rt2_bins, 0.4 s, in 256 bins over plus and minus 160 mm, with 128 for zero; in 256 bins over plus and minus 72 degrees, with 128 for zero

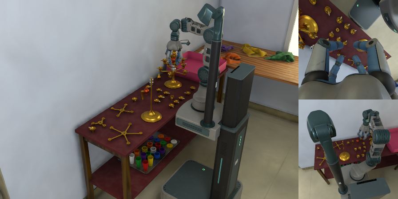R 390 -150 358, -1 5 -100, 13 99 4, 47, tips 0 -33 157, 33 0 158, 0 33 158, -33 0 158. Base. Camera -708 1617 1273, 51 -69 -51, -80 -60 0

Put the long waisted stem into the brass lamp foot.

0 209 162 56 130 131 89 181 128 128 128 128 128 128 128 128 128 128 128 128 128 128 128
